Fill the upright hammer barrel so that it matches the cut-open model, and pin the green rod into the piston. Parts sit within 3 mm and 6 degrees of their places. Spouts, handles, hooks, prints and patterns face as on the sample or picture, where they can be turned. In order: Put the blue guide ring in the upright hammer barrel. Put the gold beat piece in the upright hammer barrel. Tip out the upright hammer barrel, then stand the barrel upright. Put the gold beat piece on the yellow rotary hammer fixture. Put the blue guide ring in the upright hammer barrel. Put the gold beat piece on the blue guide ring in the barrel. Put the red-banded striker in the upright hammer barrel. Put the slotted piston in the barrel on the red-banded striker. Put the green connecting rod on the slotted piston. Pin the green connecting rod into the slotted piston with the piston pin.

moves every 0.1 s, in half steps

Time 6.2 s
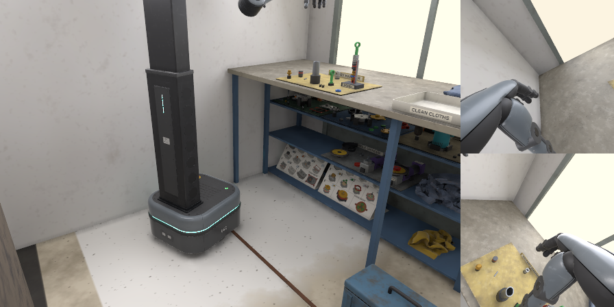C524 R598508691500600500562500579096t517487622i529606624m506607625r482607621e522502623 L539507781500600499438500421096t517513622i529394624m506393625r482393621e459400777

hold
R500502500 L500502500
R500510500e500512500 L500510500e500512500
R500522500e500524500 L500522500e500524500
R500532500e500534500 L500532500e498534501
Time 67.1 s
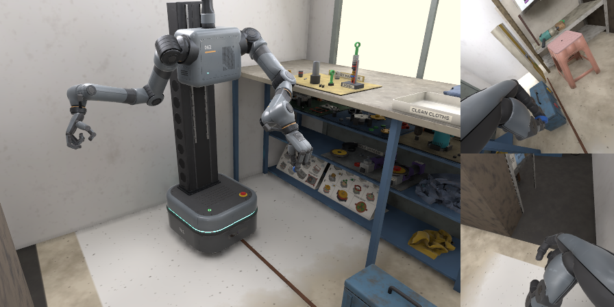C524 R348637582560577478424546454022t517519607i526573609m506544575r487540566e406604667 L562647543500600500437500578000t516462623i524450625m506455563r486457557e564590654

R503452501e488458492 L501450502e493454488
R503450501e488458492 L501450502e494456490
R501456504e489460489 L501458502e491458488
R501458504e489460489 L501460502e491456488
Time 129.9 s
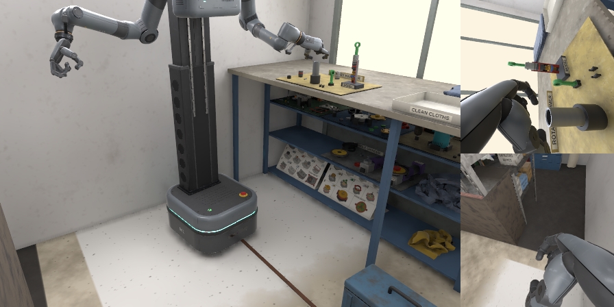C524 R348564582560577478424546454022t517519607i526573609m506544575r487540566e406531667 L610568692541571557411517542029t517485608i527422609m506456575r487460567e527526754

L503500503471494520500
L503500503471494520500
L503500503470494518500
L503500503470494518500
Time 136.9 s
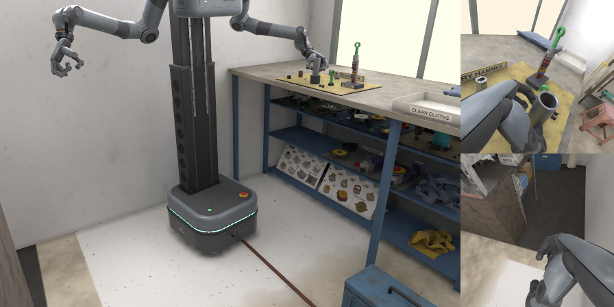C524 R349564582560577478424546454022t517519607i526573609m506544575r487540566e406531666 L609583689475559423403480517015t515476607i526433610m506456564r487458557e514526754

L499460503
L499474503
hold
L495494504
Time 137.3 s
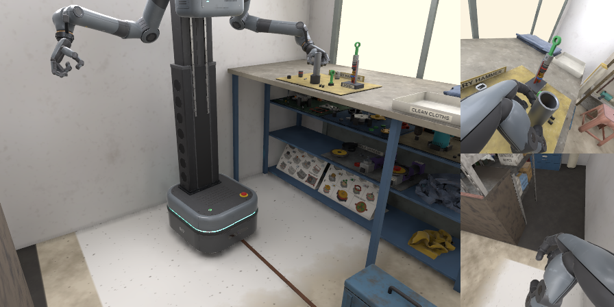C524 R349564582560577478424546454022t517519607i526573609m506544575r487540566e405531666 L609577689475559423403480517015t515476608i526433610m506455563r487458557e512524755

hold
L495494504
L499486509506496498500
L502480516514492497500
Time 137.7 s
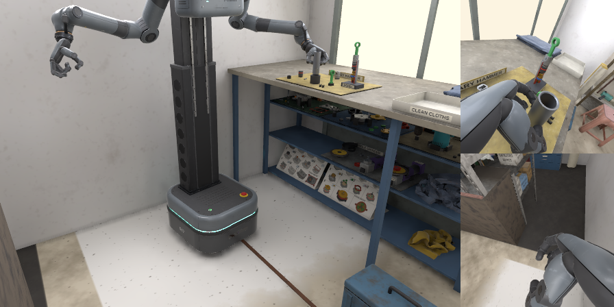C524 R348564582560577478424546454022t517519607i526573609m506544575r487540566e404531666 L608575689475560424403481516015t515476608i526433610m506455563r487458557e511523756

L502480532523490493500t507478491r500499499
L498484544529486491500
L495490547529484491500
L495494547529486491500
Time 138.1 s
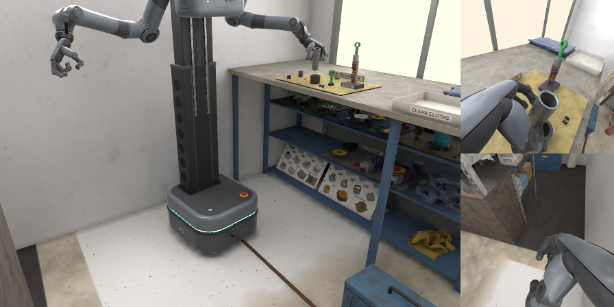C524 R349564582560577478424546454022t517519607i526573609m506544575r487540566e404531666 L609572698487576436401484502015t516476608i526433610m506455563r486457556e505520758

L497498546531486492500
L499502548532486494500
L499504548532484494500
L499506548533484496500
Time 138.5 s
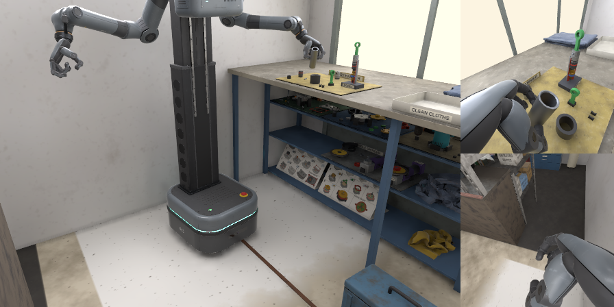C524 R348564582560577478424546454022t517519607i526573609m506544575r487540566e405531666 L609573708497589455401491488015t517476608i526433610m506455563r486457556e499521754

L501508547532486498500
L500508545532486498500
L500510545532484498500
R503500501 L501512547532484500500
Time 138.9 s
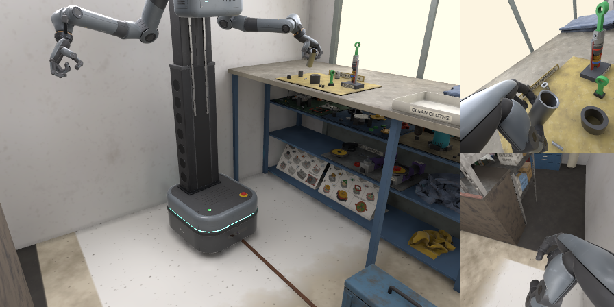C524 R348564582560577478424546454022t517519607i526573609m506544575r487540566e405531666 L608574719502598478403497474016t517476608i526433610m506455563r486457556e497524750

L503514546533486502500e511508500
R503500503 L504516543531486503500e514504503
L505516545531486503500e513510495
L506518543532486505500e512514491
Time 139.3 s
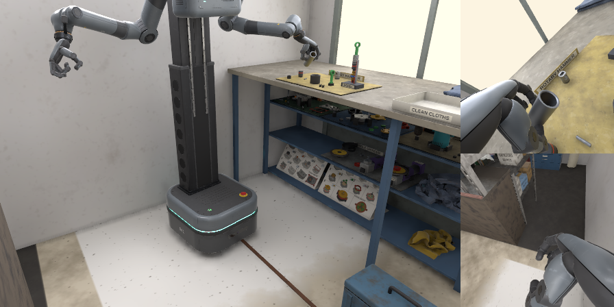C524 R348564582560577478424546454022t517519607i526573609m506544575r487540566e406531666 L608577729502600503407503463016t517476608i526433610m506455563r486457556e500526750

L506520543532484505500e513514490
L506520543533484507500
L503522540531486507500
L500524539531486507500
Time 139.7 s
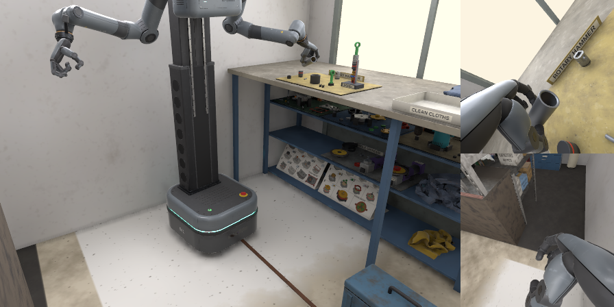C524 R349564582560577478424546454022t517519607i526573609m506544575r487540566e406531667 L609582739495596527412508454016t517477608i526433610m506455563r486457556e506530748

L500528539531486509500
L499530537530486510500
L499530530527486509500
L498532522525486510500
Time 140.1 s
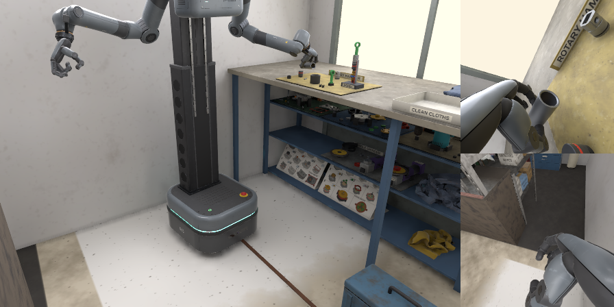C524 R349564582560577478424546454022t517519607i526573609m506544575r487540566e405531666 L609589748484587547417513446016t518477608i526433610m506455563r486457556e513534745

L497530514520490507500
L497522508515494505500
L496508501512496504500
L497498499510498505500
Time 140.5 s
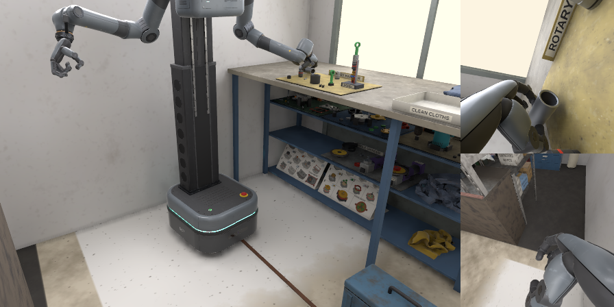C524 R349564582560577478424546454022t517519607i526573609m506544575r487540566e404531665 L609593750476579556419516443016t518477608i526433610m506455563r486457556e518536742

R497502503 L499496498511500506500
L502496499516502507500e526504496
L502496499516500509500
L504496499516500507500
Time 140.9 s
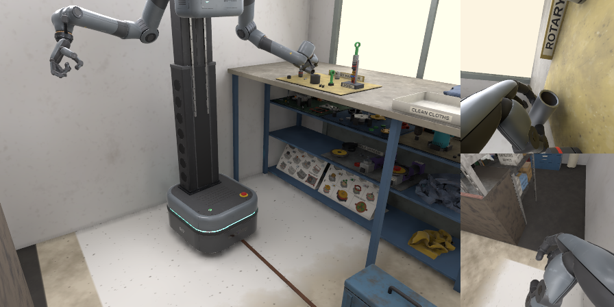C524 R348564582560577478424546454022t517519607i526573609m506544575r487540566e404531666 L608592750473572564418518445016t518477608i526433610m506455563r486457556e522537741

L501496497517500506500
L499494498518500508500
L497494499516500507500
L497496499513500506500
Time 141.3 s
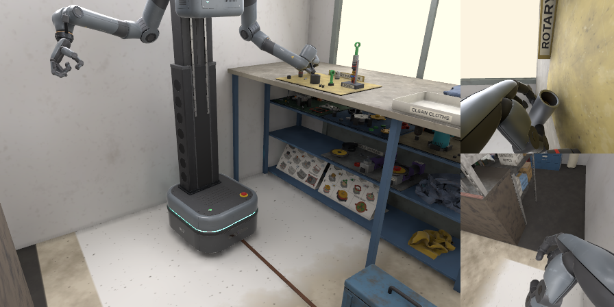C524 R349564582560577478424546454022t517519607i526573609m506544575r487540566e404531666 L609591749469560573417520448016t518477608i526433610m506455563r486457556e526538740

L500496500510500505500
L501498502508500503500
hold
hold
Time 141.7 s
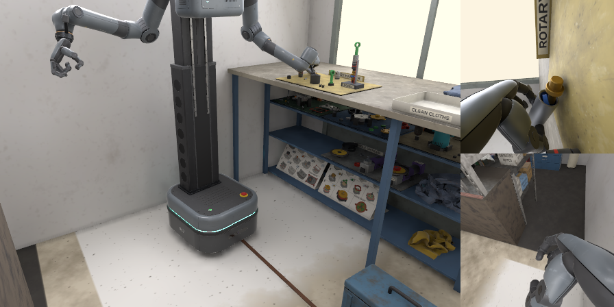C524 R349564582560577478424546454022t517519607i526573609m506544575r487540566e404531666 L609590749467555577416521449016t518477608i526433610m506455563r486457556e528538739

hold
hold
L498500501
L496498500
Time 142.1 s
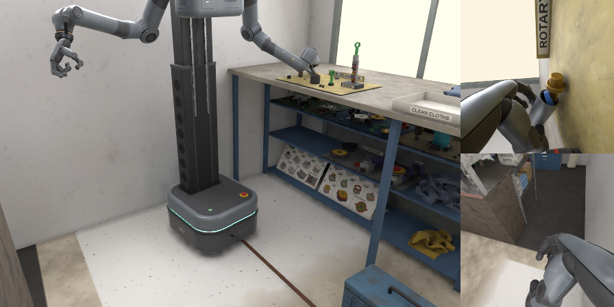C524 R349564582560577478424546454022t517519607i526573609m506544575r487540566e404531666 L609590749467555577416521449016t518477608i526433610m506455563r486457556e528538739

hold
hold
hold
L498502507500506504500
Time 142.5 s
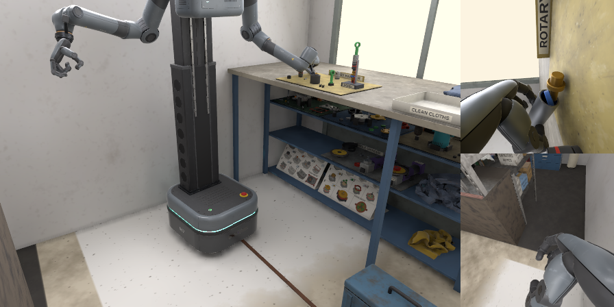C524 R349564582560577478424546454022t517519607i526573609m506544575r487540566e404531666 L608590749467555577416521449016t518477608i526433610m506455563r486457556e527538739

L497502514501512508500
L496500519502508506500
L496498519503502501500
L495498519504500500500
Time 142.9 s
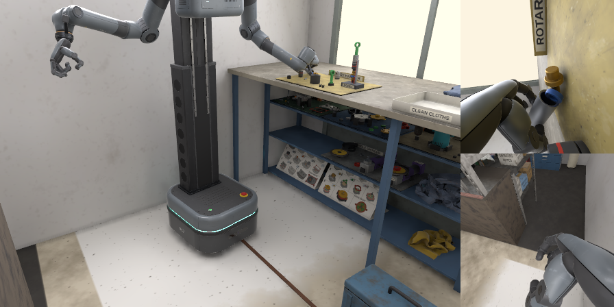C524 R349564582560577478424546454022t517519607i526573609m506544575r487540566e404531666 L608590752469553579413518454016t518477608i526433610m506455563r486457556e526536742

L495496519505500502500
L496492519
L496488519503500501500
L497482520503500501500
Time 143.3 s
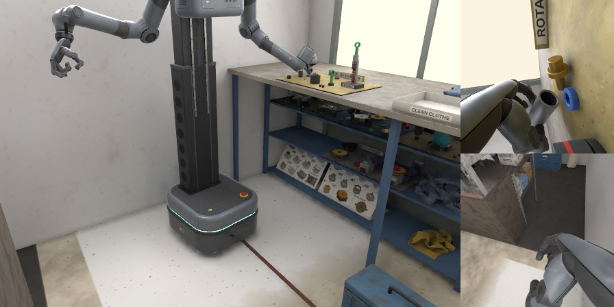C524 R349564582560577478424546454022t517519607i526573609m506544575r487540566e404531666 L607588756469550581413519455016t518477608i526433610m506455563r486457556e525535744

L497474520500500500500
L499460515492500497500e495484521
L499454513487500494500
L498468507
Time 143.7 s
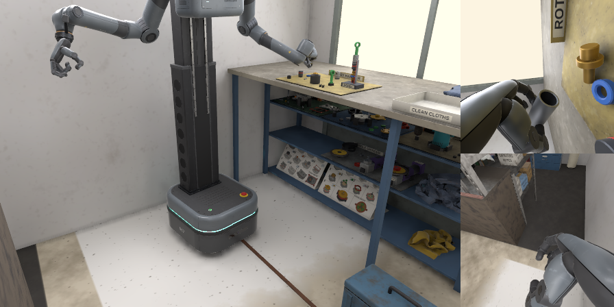C524 R349564582560577478424546454022t517519607i526573609m506544575r487540566e404531666 L607581759470553579413519454016t518477608i526433610m506455563r486457556e522532749

hold
hold
hold
hold
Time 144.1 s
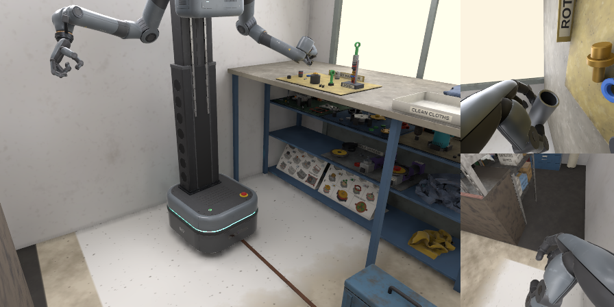C524 R349564582560577478424546454022t517519607i526573609m506544575r487540566e404531666 L607579760470555578413518454016t518477608i526433610m506455563r486457556e522531749

R498502501 L499482498495502498500
L497464493487506494500
L495464481477508492500
L495474470470510490500
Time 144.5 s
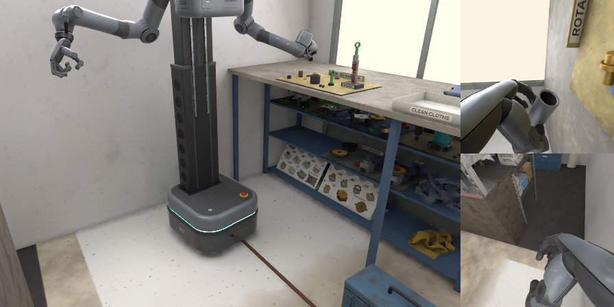C524 R349564582560577478424546454022t517519607i526573609m506544575r487540566e404531665 L607574758474561575412518455016t518477608i526433610m506455563r486457556e517529751

L496478463468512489500
L497482460469512491500
L497486460467512492500
L497488460467514492500
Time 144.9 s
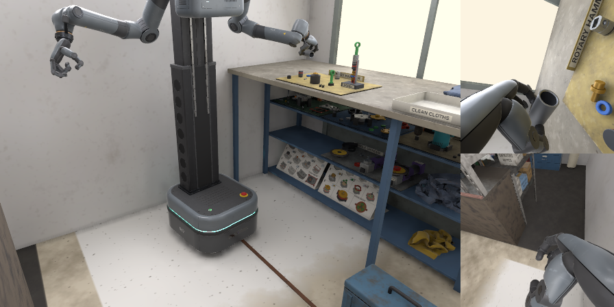C524 R349564582560577478424546454022t517519607i526573609m506544575r487540566e404531666 L607570748487581557409513460016t518477608i526433610m506455563r486457556e510528751

L497490460467512492500e479494502
L497492460466512494500
L497492460466512494500
L498494462466512494500
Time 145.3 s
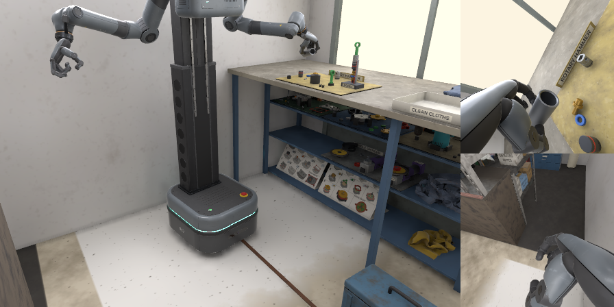C524 R349564582560577478424546454022t517519607i526573609m506544575r487540566e404531666 L607569737496594535406509466016t518477608i526433610m506455563r486457556e503526751

L498494462466512496500
L498496462466514496500
L498496462466514496500
L498496462465512499500
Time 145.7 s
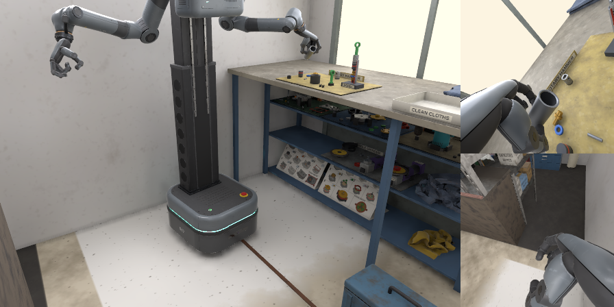C524 R349564582560577478424546455022t517519607i526573609m506544575r487540566e404531666 L607568727502599510403504474016t518477608i526433610m506455563r486457556e498525751

L500498461465512499500
L501500463465512499500
L501502463466512500500
L503502463467512502500
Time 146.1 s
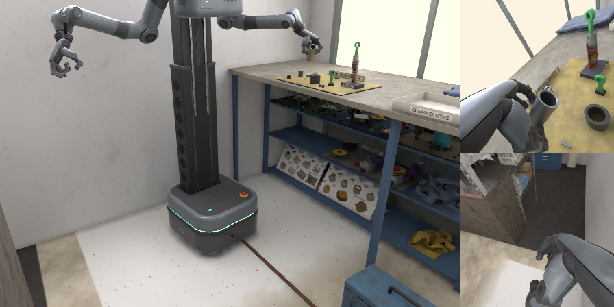C524 R348564582560577478424546454022t517519607i526573609m506544575r487540566e405531666 L607568717502599483401499483016t518477608i526433610m506455563r486457556e496523751

L505504464465512503500e510492513
L505504464465512503500e510490515
L505506464467512502500
L507510463465514505500
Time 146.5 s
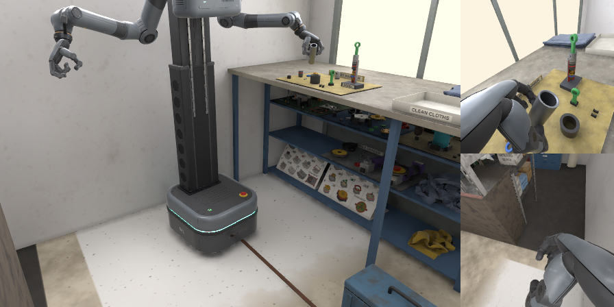C524 R348565581560577478424546454022t517519607i526573609m506544575r487540566e405531666 L607568707498591458400495493016t517476608i526433610m506455563r486457556e499522754

L509512462466514507500t504478491i498524483
L507512463466512507500
L504512462466512507500
L501512463466512507500
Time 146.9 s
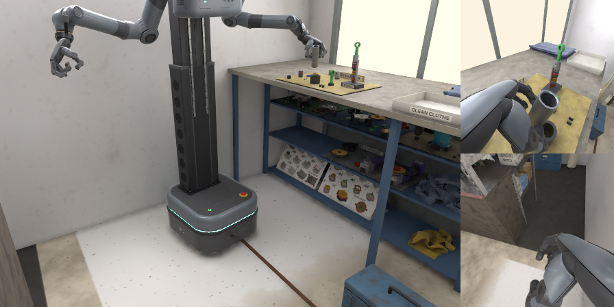C524 R349564582560577478424546454022t517519607i526573609m506544575r487540566e406531666 L609570697489577437401490505015t517476608i526433610m506455563r486457556e505521757

L499516464469512508500
L497518471473512508500
L497520482479508506500
L495522493484506504500
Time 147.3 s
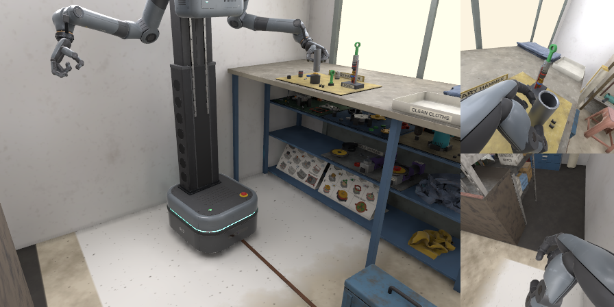C524 R349564582560577478424546455022t517519607i526573609m506544575r487540566e405531666 L609574690480561423402487516015t516476608i526433610m506455563r486457556e510523756

L493512498
hold
L494498502500500500500
hold
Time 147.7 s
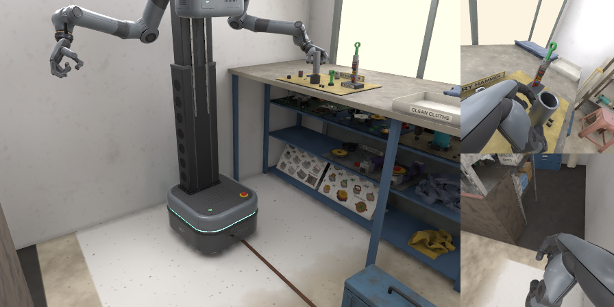C524 R349564582560577478424546454022t517519607i526573609m506544575r487540566e404531665 L608575689478558422402487518015t516476608i526433610m506455563r486457556e510524756

L501502504501500502500
L503502503503500507500
L503504503505498513500
L506506504504498516500
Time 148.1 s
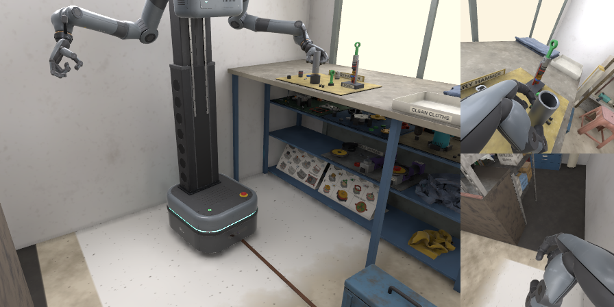C524 R348564582560577478424546454022t517519607i526573609m506544575r487540566e405531666 L608575689475559423403481517015t516476608i526433610m506455563r486457556e512524756

L508506503505500517500
L508504503505500517500
L506504504504500516500
hold
